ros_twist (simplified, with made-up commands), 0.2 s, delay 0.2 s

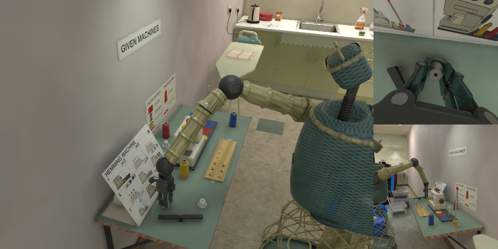R 776 200 779, 1 0 -100, -23 -97 -1, 30. Base. Camera 384 1220 1933, 23 -81 -54, -96 -28 2

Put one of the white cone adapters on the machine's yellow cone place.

twist: {linear: {x: -0.099, y: -0.205, z: 0.023}, angular: {x: 0.00, y: 0.00, z: 0.00}}
gripper: {position: 0.000}
cmd_vel: {linear: {x: 0.000, y: 0.000}, angular: {z: 0.00}}
